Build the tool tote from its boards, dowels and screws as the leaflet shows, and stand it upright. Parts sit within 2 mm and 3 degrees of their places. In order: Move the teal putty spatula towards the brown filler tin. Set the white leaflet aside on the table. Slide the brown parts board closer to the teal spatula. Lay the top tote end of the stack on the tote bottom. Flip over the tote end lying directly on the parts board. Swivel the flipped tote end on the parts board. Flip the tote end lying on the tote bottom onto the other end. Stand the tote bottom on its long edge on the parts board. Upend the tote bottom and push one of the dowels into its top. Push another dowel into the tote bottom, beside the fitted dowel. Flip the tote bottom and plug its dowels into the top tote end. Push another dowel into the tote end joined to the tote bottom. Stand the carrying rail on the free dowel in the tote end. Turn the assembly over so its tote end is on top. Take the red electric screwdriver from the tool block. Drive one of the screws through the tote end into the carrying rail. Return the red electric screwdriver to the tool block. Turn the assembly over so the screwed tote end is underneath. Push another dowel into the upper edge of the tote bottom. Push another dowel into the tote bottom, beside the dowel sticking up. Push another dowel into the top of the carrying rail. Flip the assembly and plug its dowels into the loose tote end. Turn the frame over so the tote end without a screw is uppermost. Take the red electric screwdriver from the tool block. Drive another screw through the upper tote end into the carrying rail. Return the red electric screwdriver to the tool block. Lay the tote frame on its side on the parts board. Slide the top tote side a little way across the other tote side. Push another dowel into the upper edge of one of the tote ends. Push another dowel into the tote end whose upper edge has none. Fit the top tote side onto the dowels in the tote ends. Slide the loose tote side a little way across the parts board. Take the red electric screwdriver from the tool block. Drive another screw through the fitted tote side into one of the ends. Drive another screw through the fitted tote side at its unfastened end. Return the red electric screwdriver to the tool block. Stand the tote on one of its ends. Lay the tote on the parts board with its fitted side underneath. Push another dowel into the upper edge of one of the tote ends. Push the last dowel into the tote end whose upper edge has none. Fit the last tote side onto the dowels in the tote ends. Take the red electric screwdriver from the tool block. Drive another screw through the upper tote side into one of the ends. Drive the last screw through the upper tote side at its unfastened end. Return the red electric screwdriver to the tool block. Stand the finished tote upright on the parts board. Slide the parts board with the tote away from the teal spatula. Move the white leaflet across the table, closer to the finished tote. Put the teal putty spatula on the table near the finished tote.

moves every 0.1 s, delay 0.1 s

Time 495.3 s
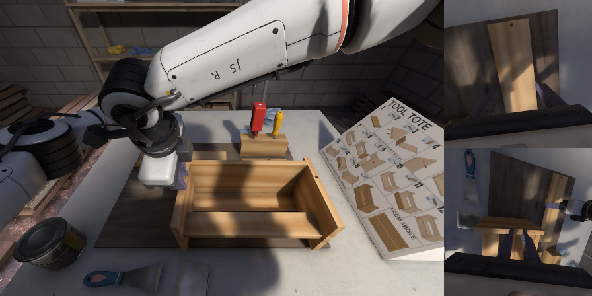C543 R476587312500596526500474596022e546495287 L452629369500600500499500600090e428547299 E500543

R501501502
R501496502
R501490502
R502483501499501500500
R505479502499503500500
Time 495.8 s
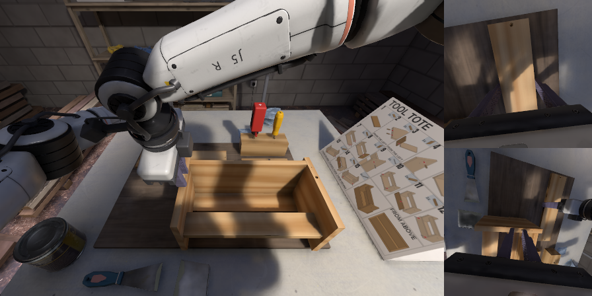C543 R476584313500597526501474597022e547495287 L452629369500600500500500600090e428547299 E500543

R510480505498508501500
R517481508497514501496e510491496
R525482511496521501500
R530484514495525501500
R533485515494527501500
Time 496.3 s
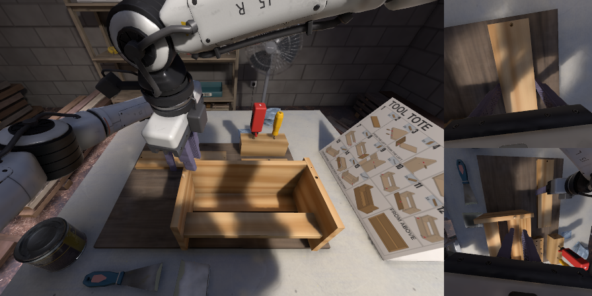C543 R486573317504598520527480594022e553490285 L452629369500600500499500600090e428547299 E500543

R534484515494528501500
R533484516494528501500
R533484516494528502500
R533487515494528502500
R532490515495528501500
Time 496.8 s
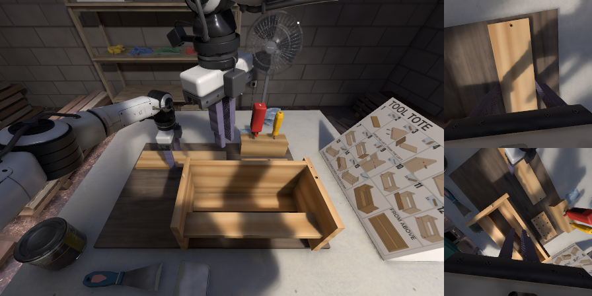C543 R504564326507600504572492569018e563490285 L452629369500600500499500600090e428547299 E500543

R532498515494528501500
R531507515494527501500e513507503
R532518516494527501500e513510505
R531526516494528501500
R531535516495528502500
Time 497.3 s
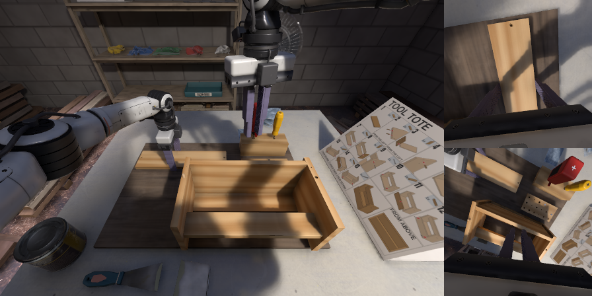C543 R522568334502599490598500522018e571493287 L452629369500600500499500600090e428547299 E500543

R531542516495528502500e521527511
R531545516494528501500e521533512
R530545517494527501500e520537511
R530545517495527502500e519537509
R530545517495527502500
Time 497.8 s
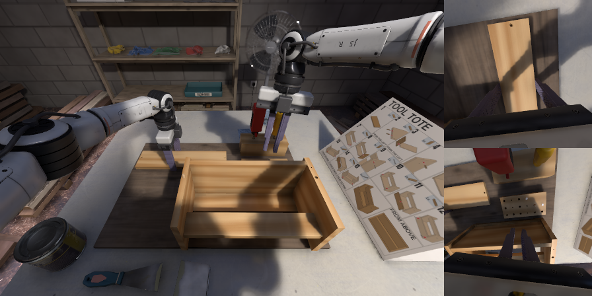C543 R538591343491597480595503469018e582510293 L452629369500600500500500600090e428547299 E500543

R529543517495527501500
R526540516496525501500
R520529511497518501500
R513518507498511500500e504519501
R505508504500505500500e505513500
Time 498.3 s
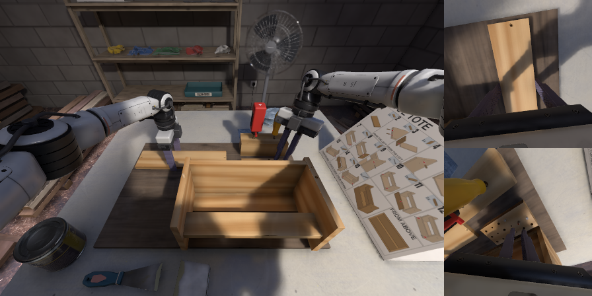C543 R552611351479595478573500431018e587527296 L452629369500600500499500600090e428547299 E500543

Re503504500
R500500500
hold
hold
hold
hold
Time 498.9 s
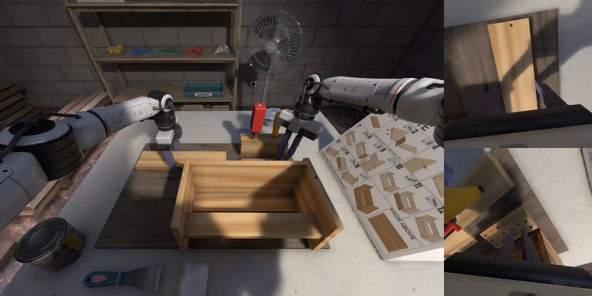C543 R553613352478595478571500429018e588530296 L452630369500600500499500600090e428547299 E500543

R499503500
R499506501
R499511501
R499514501
R499512501
R500509500
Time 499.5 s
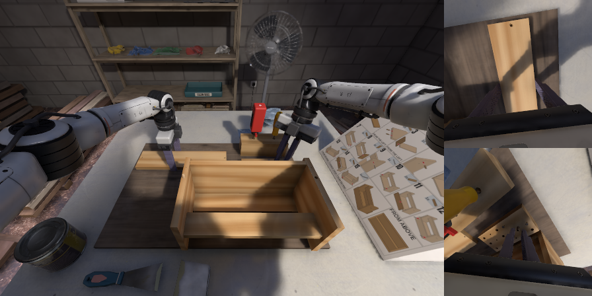C543 R553617352478595478571500430018e587533297 L452630369500600500499500600090e428547299 E500543

hold
hold
R500500500500500500482
hold
hold
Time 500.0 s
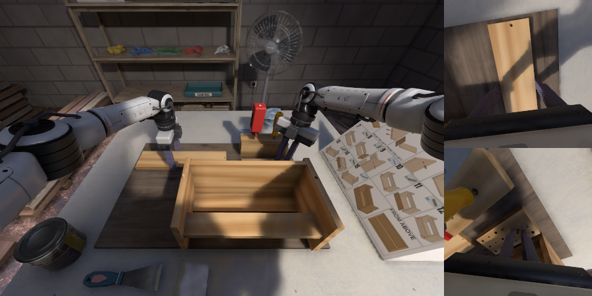C543 R553620352478595478571500430018e587534297 L452630369500600500499500600090e428547299 E500543

hold
hold
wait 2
R500497500
R500493500
R500489501
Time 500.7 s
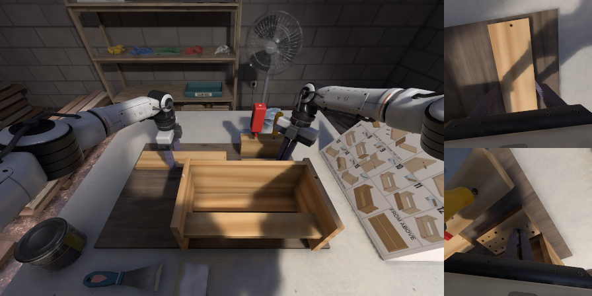C543 R552619352478595478571500430006e587534297 L452630369500600500499500600090e428547299 E500543

R500487500
R500492500
hold
R500500500
hold
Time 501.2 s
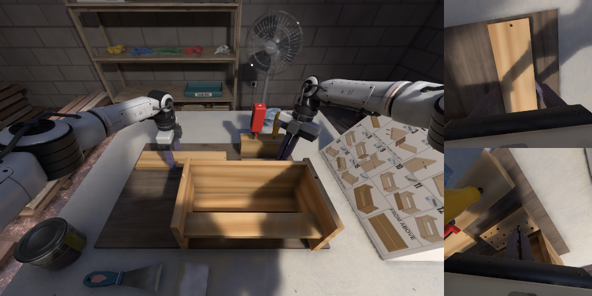C543 R553615352478595478571500430006e587532297 L452630369500600500499500600090e428547299 E500543

hold
R500497500
R501493500
R503487499499501499500
R506482498499502499500
R515478496498505498500
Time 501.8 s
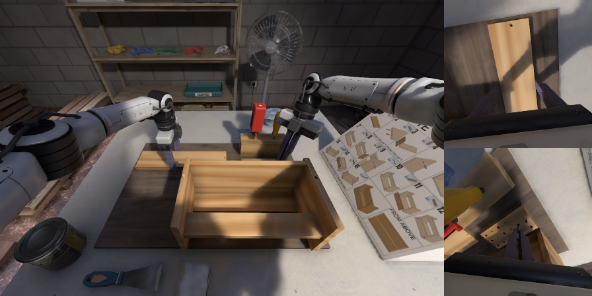C543 R553611352479595478571500429006e588530296 L452630369500600500499500600090e428547299 E500543

R526476494496508496500
R536474491495511493500
R542472489494513492500
R538471485495515493500
R529472481496516494500
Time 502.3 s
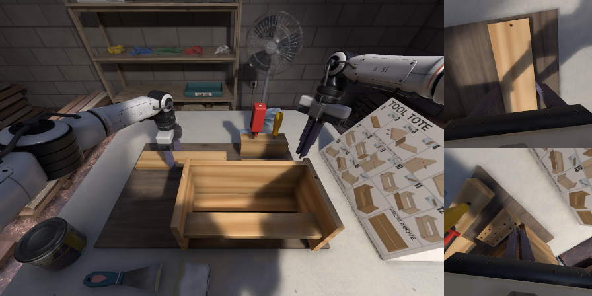C543 R569598348483595475557489419006e595522292 L452630369500600500499500600090e428547299 E500543

R516473476499517497500
R504474472501517499500
R490475468503517502500
R478477464505518504500
R472480463506517505500e534497457
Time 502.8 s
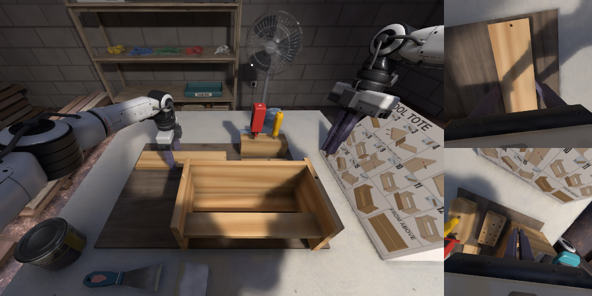C543 R575583334480596481527487405006e612511276 L452630369500600500499500600090e428547299 E500543

R471484465506515506500e530509463
R476491472505512505500e522512472
R483499481503509504500
R490508490
R496514496501501501500
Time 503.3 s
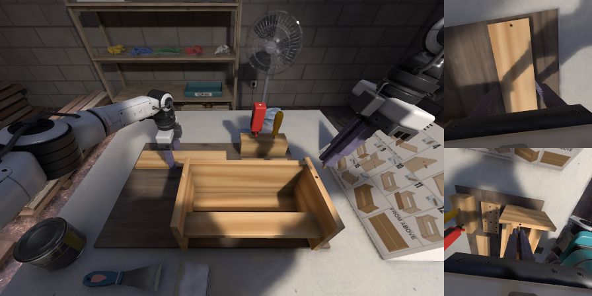C543 R562576318470595499501499400006e626513258 L452629369500600500499500600090e428547299 E500543

R499513499
R500509500
hold
hold
hold
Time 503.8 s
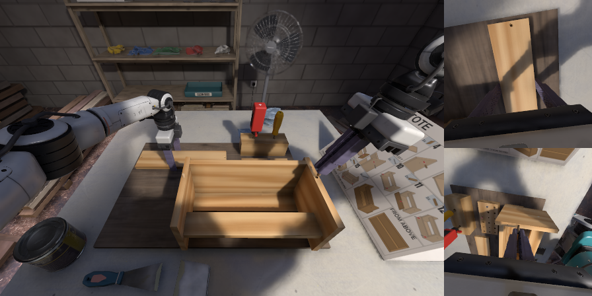C543 R561581317469595500500500400006e628515257 L452629369500600500499500600090e428547299 E500543

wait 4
R499501500
R499502500
R499504500
R499505500
R500506500
R500506500
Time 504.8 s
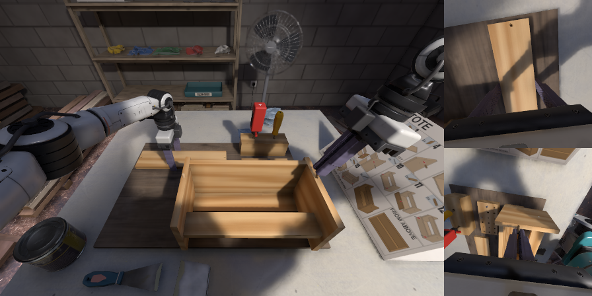C543 R561583317469595500500500400006e628515257 L452629369500600500499500600090e428547299 E500543

R500506501
R500505500
R500505500
hold
hold
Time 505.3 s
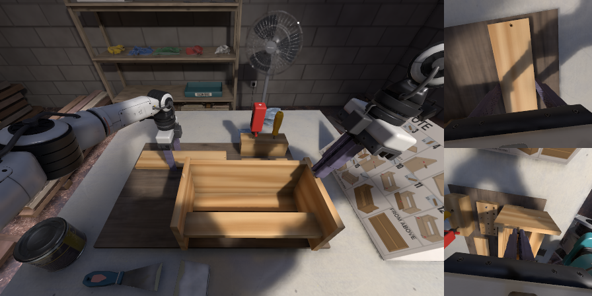C543 R561584317469595500500500400006e628516258 L452629369500600500499500600090e428547299 E500543

hold
hold
R500499500500500500516
hold
R500499500
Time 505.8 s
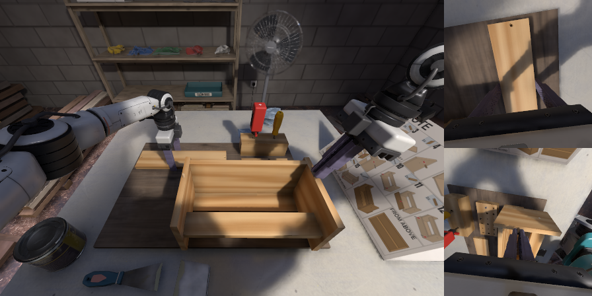C543 R561585317469595500500500400006e628516258 L452629369500600500499500600090e428547299 E500543

R500498500499500499500
R500497501497500496500
R500496501493499492500
R501493502488498486500
R502491503485498482500
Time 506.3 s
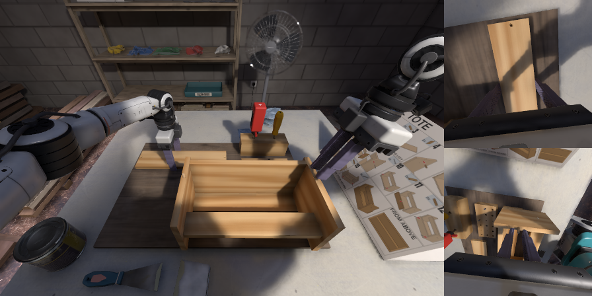C543 R561584317475597494501494400022e624513262 L452629369500600500499500600090e428547299 E500543

R502496507487498484500
R503502511491498488500
R502506508495499494500
R500508503499500498500
R501509500
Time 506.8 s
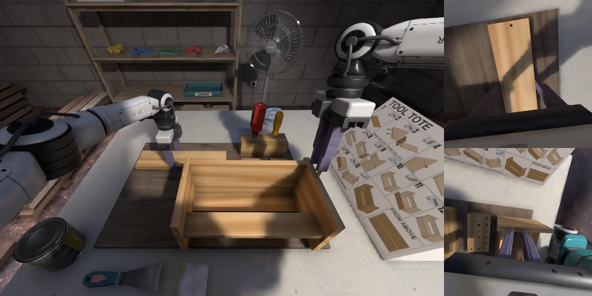C543 R562583321500597474500474403022e607506278 L452629369500600500499500600090e428547299 E500543

R501510500e499500501
R501513500
R501514500
R501515500
R501515499
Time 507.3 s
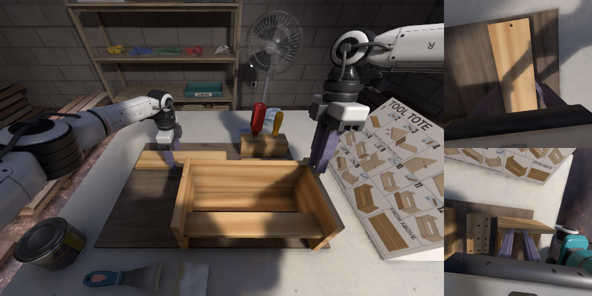C543 R562585321500597474500474403023e606506280 L452629369500600500499500600090e428547299 E500543

R501515499
R501516499
R501517498
R501518498
R501519499
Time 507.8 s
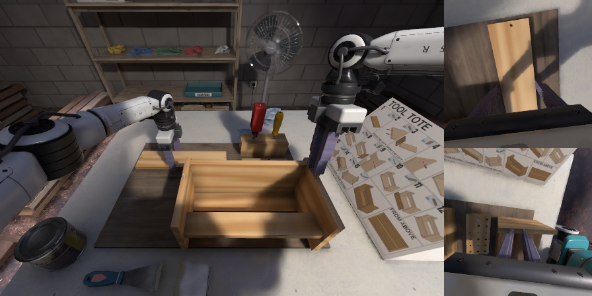C543 R562586322500596473500473404023e606507280 L452629369500600500499500600090e428547300 E500543

R501519498
R502520498
R502520497
R502519497
R502517497
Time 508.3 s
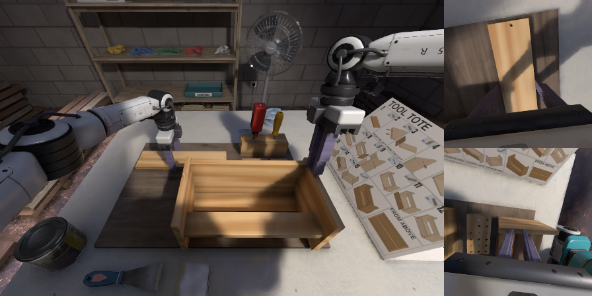C542 R562587322500597475500475403022e606507281 L452629369500600500499500600090e428547300 E500543

R502511497
R502506496
R502504496
hold
hold
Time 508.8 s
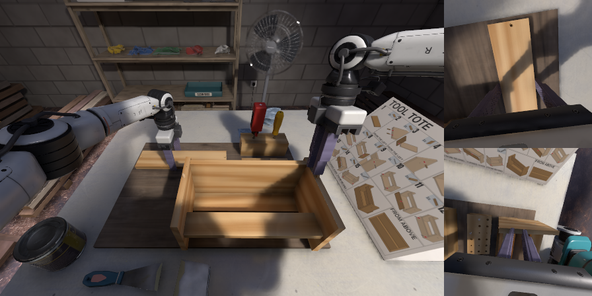C543 R562587321500597475500475403022e606507279 L452629369500600500500500600090e428547299 E500543

hold
R502503498 L501496500
R502501498 L501491500
R502497498 L504481499500500499500
R501491498 L509473497499500498500
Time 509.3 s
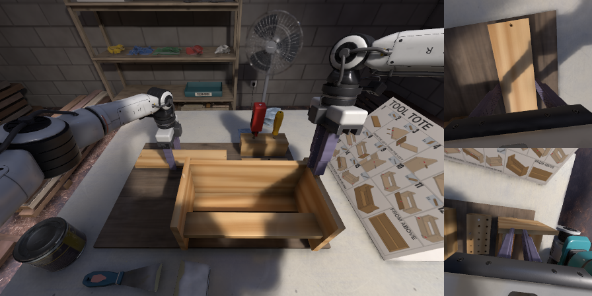C543 R562587321500597474500474403022e606507279 L453627369500600500500500600090e427546299 E500543

R500484500 L521463493498501497500
R502482501501499502500 L532457488498501496500
R507482502502497506500 L537455486498501496500
R513483503504496510540 L538454486497501496500
R520485505506494515540 L540454486497501495500
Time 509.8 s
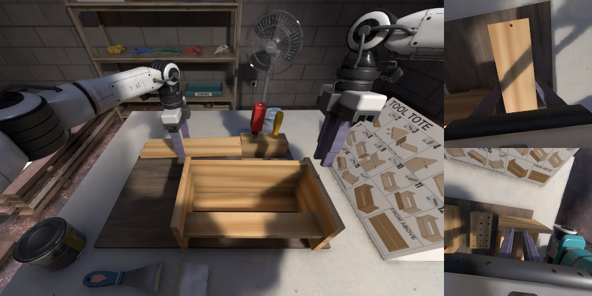C543 R564578322495597477504477403022e609505276 L467605364506600497501503600090e427536300 E500543

R525487506508492518540 L539455486497501495500
R526488506509491520540 L538458484497501496500
R524489506508492519540 L537461481498501497500
R519492504506494514540 L536468476
R511495502504496509536 L534475470500500500500e503483497
